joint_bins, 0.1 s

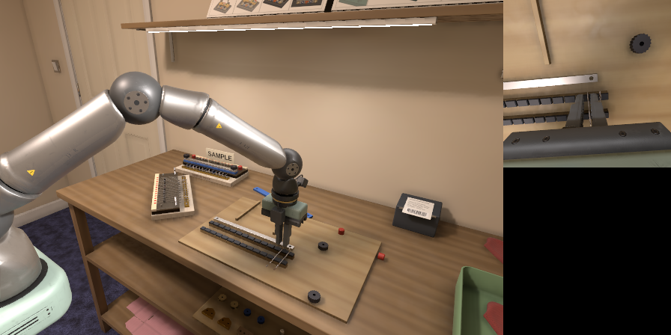R joints 38 51 0 73 0 56 -39, 540 -398 850, 0 0 -100, 1 -100 0, 11. Torso joints 487. Base. Camera -67 -711 1343, 76 52 -38, 57 -82 0

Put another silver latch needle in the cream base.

128 128 128 129 128 126 128 25 128 128 128 128
